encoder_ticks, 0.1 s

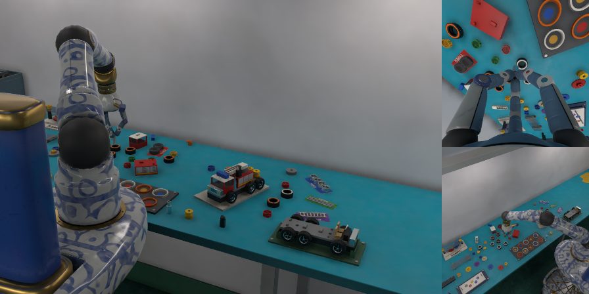R joints -38 57 -20 63 15 60 -100, 610 269 136, 7 -4 -100, -49 87 -7, 5, tips 0 -11 146, 8 5 146, -10 6 146. Torso joints 586. Base. Camera -778 -595 757, 87 30 -39, 33 -94 2
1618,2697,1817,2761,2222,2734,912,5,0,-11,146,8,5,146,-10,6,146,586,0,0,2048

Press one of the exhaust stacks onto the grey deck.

1633,2613,1810,2856,2210,2723,889,0,0,-6,144,2,1,143,-4,1,142,586,0,0,2048
